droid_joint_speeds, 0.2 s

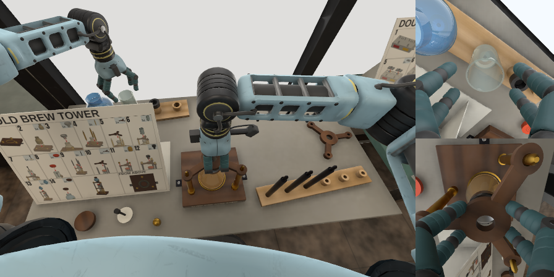R joints 83 17 -88 114 -96 92 85, 335 17 179, 0 0 -100, -98 -20 0, 41, tips 19 -28 130, 19 30 131, -19 33 131, -19 -31 131. L joints 96 46 -112 64 -78 77 -24, 576 362 146, 0 0 -100, 77 -64 0, 65, tips 18 41 131, 19 -40 131, -19 -40 131, -19 40 131. Torso joints 673. Base. Camera 122 9 618, 52 6 -85, 11 -99 0

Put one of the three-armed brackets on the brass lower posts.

[0.00, 0.00, 0.00, 0.00, 0.00, 0.00, 0.00, 0.76, 0.000, 0.000, 0.000, 0.000, 0.000, 0.000, 0.000, 0.000, 0.000, 0.000, 0.000, 0.000, -0.10, -0.03, -0.01, -0.05, -0.01, -0.09, -0.02, 0.50, 0.000, -0.025, 0.000, 0.000, 0.027, 0.000, 0.000, 0.024, 0.000, 0.000, -0.028, 0.000, 0.000, 0.000, 0.000, 0.00]
